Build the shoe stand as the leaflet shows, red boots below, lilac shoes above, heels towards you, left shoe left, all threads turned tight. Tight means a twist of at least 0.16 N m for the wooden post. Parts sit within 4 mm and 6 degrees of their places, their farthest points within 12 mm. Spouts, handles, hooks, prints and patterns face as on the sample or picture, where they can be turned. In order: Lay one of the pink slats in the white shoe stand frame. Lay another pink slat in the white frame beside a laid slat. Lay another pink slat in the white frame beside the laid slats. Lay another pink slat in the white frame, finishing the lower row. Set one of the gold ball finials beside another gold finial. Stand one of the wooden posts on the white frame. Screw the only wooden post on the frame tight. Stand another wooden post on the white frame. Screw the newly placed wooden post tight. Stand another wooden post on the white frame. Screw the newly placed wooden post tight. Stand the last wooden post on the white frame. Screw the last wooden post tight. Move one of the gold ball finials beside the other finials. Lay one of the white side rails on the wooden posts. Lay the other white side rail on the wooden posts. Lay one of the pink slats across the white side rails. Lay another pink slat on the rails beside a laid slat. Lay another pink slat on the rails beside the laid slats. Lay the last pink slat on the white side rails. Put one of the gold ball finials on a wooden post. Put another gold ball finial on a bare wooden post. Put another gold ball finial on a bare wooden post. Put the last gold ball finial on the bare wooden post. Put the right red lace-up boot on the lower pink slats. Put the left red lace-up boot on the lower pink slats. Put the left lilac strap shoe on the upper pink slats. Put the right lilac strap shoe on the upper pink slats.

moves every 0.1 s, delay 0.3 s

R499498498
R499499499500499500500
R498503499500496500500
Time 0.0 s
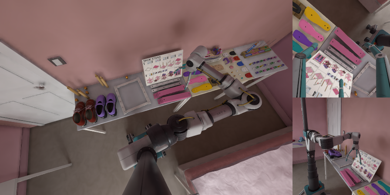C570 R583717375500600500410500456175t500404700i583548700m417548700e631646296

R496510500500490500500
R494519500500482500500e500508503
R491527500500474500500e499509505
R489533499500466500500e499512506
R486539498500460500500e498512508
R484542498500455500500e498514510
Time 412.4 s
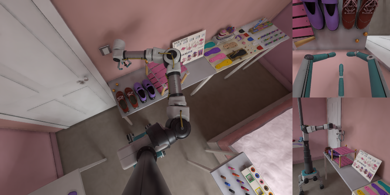C570 R445725408492598516401491506043t500472699i524514699m475514699e534640359

R455547477497500499500
R466558482497500499500
R478565488498500499500e466542491
R487569493498500499500e471543490
R494571496498500499500e477543488
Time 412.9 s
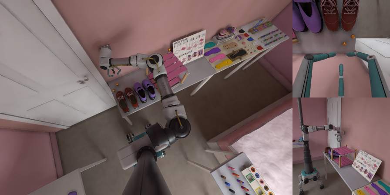C570 R424740397494599511400494506043t500472699i524514699m475514699e513650356

R497567498e479543488
R500559498499500500500e482539489
R500546499499500500500
R500533498
R500520498
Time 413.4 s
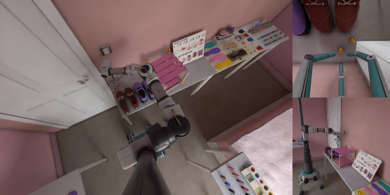C570 R421769395496600508400495507043t500472699i524514699m475514699e503667351

R500510498
hold
hold
hold
hold
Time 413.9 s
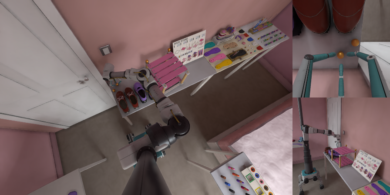C570 R421778395496600507400495507043t500472699i524514699m475514699e501673349

hold
hold
R501499499
R501499500
hold
R500499499
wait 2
R499506500
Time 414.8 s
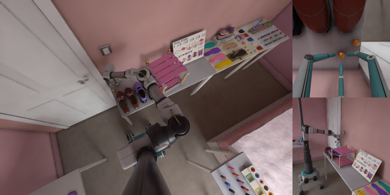C570 R421778396496600507400495507043t500472699i524514699m475514699e501673349

R499514502501500499500
R499518502
R499517502
R500514500
R500512499
hold
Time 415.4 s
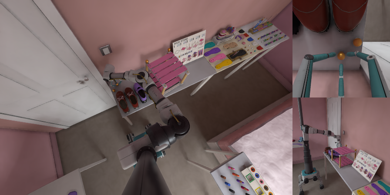C570 R421784397497600507400496507043t500472699i524514699m475514699e498677347

R500504498
hold
hold
hold
hold
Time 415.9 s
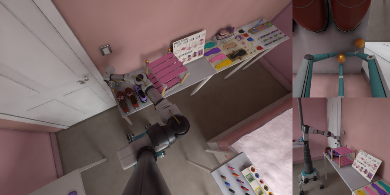C570 R421787397497600508400496507043t500472699i524514699m475514699e496680345

Rt500504500i496498500m504498500
Rt500510500i491495500m509495500
Rt500511501i490495501m509495501
Rt500502499i496498499m503498499
Rt500506498i491495497m509495497
Rt500511496i485491494m515491494
Rt500513496i485491494m516492494
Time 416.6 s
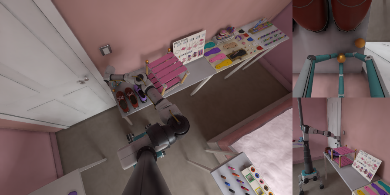C570 R421787397497600508400496507027t500480700i517510700m482510700e496680345

Ri485491494
Rm515492495
Rt500511497i485490494
hold
hold
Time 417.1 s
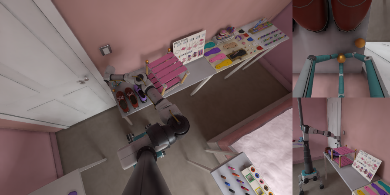C570 R421787397497600508400496507025t500481698i516510699m484510698e496680345

R500491498
R500482498
R500473499e507482508
R500466498e508477510
R501454498e514470512
R503442498e517464514
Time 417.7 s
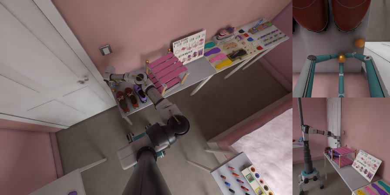C570 R421784397497600508400496507025t500481698i516509699m484510698e498677347

R508433498e523459516
R516430499e530456516
R528433499e541457517
R539438500e551460516
R551448500e559465516
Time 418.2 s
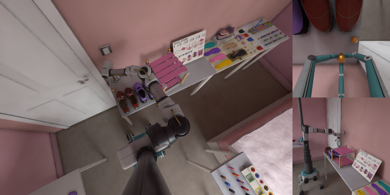C570 R423764397496600508400496507025t500481698i516509699m484510698e507661354

R559458501
R566468501m514490495
R569476501e571483504
R571480501e571486500
R572483501e570488496
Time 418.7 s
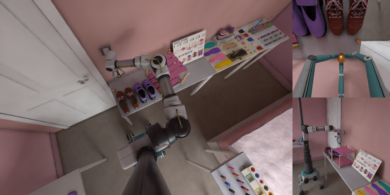C570 R441742398496600509400496507025t500481698i516509699m484510698e531647360

R572483501e567492493
R572483501e566492489
R572483501e566495485
R572483501500500500500e564496482
R572483501e564499478
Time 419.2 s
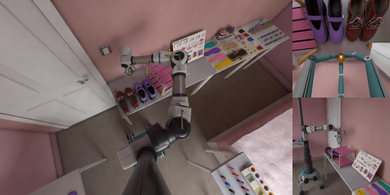C570 R467735399496600508400495507025t500481698i516509699m484509698e553643359

R572483501e560501476
R572483501e558503473
R571483501e556504470
R571483501e552506469
R571483501t500511497m515492495e548507468
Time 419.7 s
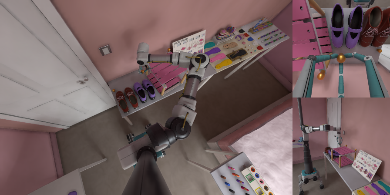C570 R499728400496600508400495507025t500481698i516509699m484509698e585641349

R572483501
R572483501
R572483501
R572483501
R572484501
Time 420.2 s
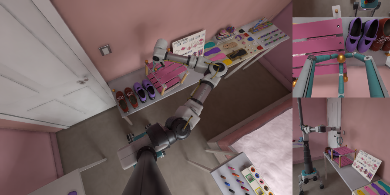C570 R525722402495600508400495506025t500481698i516509699m484509698e601643339

R572483502
R572483502
R572483501
R572484501
R572486501
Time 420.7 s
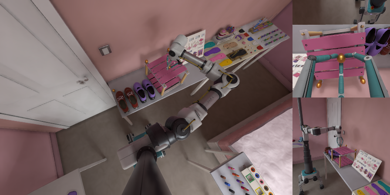C570 R558715403495600508400495506025t500481698i516509699m484509698e618650322

R570492501
R566499501
R552510500
R536519500
R519525499
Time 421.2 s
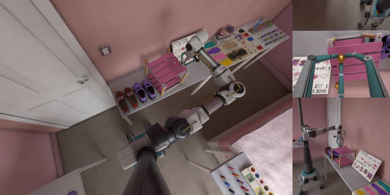C570 R587710405495600508400495506025t500481698i516509699m484509698e624654313

R508525499
R502518499
R499511498
R499506498
hold
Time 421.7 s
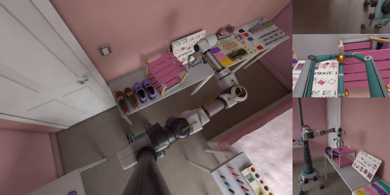C570 R599718405496600508400495506025t500481698i516509699m484509698e625655310

hold
hold
R499499498
hold
hold
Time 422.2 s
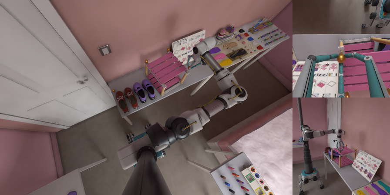C570 R599721405496600508400495507025t500481698i516509699m484509698e626656309

hold
hold
R498498498
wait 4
R499504498
R499510498
R499515497
R499516497
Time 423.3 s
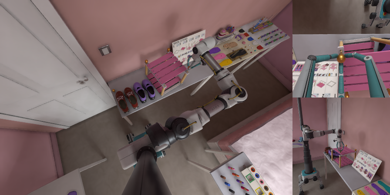C570 R599721405496600508400495507025t500481698i516509699m484509698e626656309

R499514498
R499512498
R499510498
R499510498
R499509498
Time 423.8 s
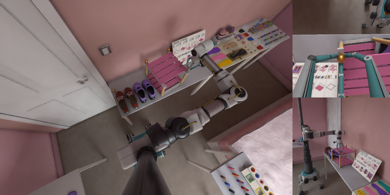C570 R599728405496600508400496507025t500481698i516509699m484509698e626656309

R499510499
Ri485490494m514491495
hold
R499500498
hold
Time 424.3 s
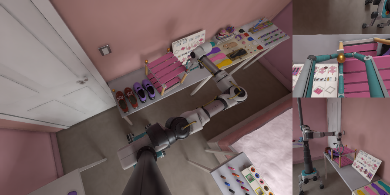C570 R599732405496600508400496507025t500481698i516509699m484509698e626656309

hold
Rt500505499i493495498m507495498
R499499499t500501500i500500501m501500500
Rt500499500i501501500m499501500
Rt500499500i501501500m499501500
Rt500498500i501501500m498501500
R499498498t500498500i502501500m498501500
Rt500495500i505503500m496503500
Rm496503500
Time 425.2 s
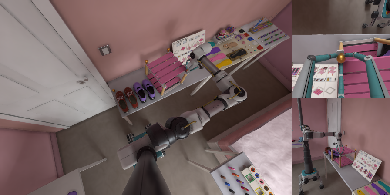C570 R599733405496600508400496507029t500478699i518510699m482510699e626656309

hold
R499493498t500498500i502502500m497502500
R500485497
R500476497500499500500
R500469496
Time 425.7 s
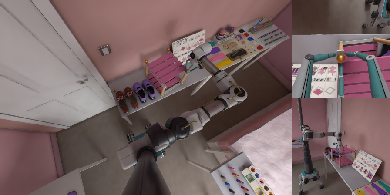C570 R599733405496600508400496507040t500473699i523513699m477513699e626656309

R494464496500498500500
R483461495500498500500
R467465494500497500500
R451475492500496499500
R439488490500496499500
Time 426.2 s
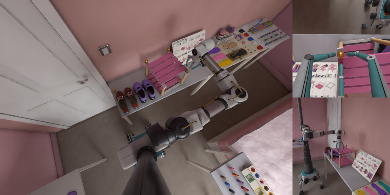C570 R598722404496600508400495505043t500472699i524514699m475514699e626656308

R432499489500496500500
R430506488500497500500
R430510488500497500500
R430512488500497500500
R430513488500497501500
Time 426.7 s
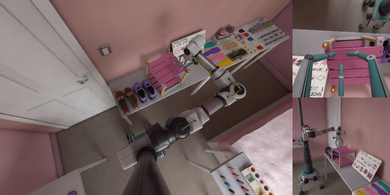C570 R574716401496600508400496500043t500472699i524514699m475514699e623654315

R430513488500497501500
R431513488500497500500
R430513489500497500500
R430513489500497500500
R430514489500497501500
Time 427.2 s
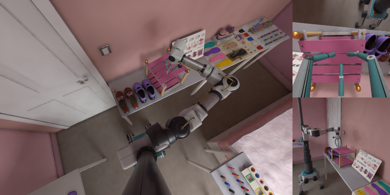C570 R546722396496600508400497496043t500472699i524514699m475514699e614652326

R430513488500497501500
R431513488500497500500
R430513488500497500500
R430514488500497500500
R430514488501496500500
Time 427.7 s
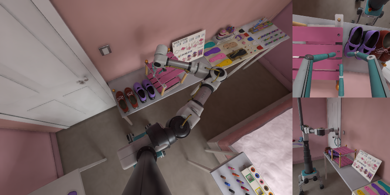C570 R518728392496600508400497492043t500472699i524514699m475514699e600652341

R431513489
R431513488501497501500
R431513488500497501500
R431513489500497501500
R430513489500497500500
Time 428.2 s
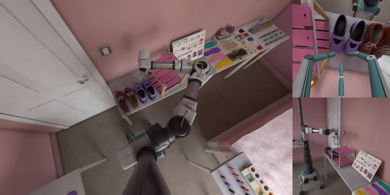C570 R493733388497600508401498487043t500472699i524514699m475514699e583654351

R430513489500496500500
R430513488e431470511
R431514488501497500500
R432512490502497500500
R432513489501497500500
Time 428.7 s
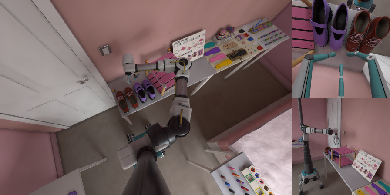C570 R462740383496600507402498482043t500472699i524514699m475514699e553657360

R432516490500497501500
R433520489500497501500e436515491
R436526489501497501500
R440534489501496500500
R449544491501496500500
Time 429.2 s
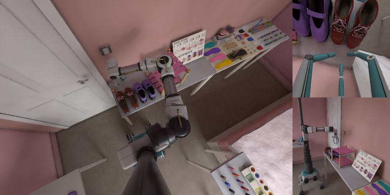C570 R437746380497600507402498479043t500472699i524514699m475514699e531653360

R462553493501496500500
R476556495
R488552497501497501500e479532487
R495542498
R498530499
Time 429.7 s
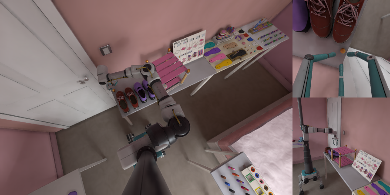C570 R416765377497600507404499473043t500472699i524514699m475514699e505667352

R499519498
hold
R500503499
hold
hold
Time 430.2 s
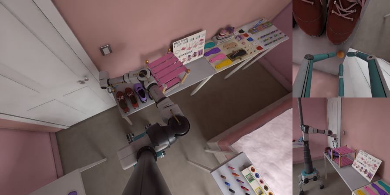C570 R414778377496600508404498472043t500472699i524514699m475514699e501674350

hold
hold
R500499499
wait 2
R500507500
R500515502
R500519502500500499500
R501518502
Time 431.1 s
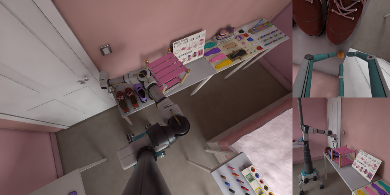C570 R414778377496600508404498472043t500472699i524514699m475514699e501675349

R500515501
R500512499
R500508499
hold
hold
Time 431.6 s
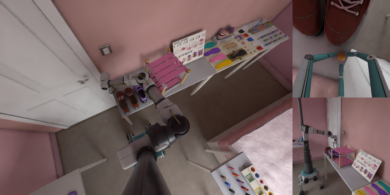C570 R414785378496600508404499472043t500472699i524514699m475514699e499679347

hold
Rt500502500i498499500m501499500
Rt500507500i494496500m506496500
Rt500511500i490494500m509495500
Rt500505500i496498500m505498500
Rt500503499i495497499m505497499
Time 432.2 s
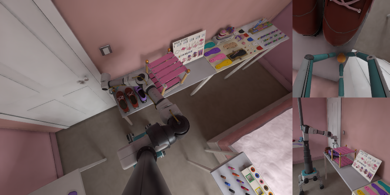C570 R414787379496600508404499472038t500475699i522513699m477513699e499680346

Rt500507497i489493496m511494496
Rt500512496i483490494m516490494
Rm515491495
hold
Ri485491494m515492495
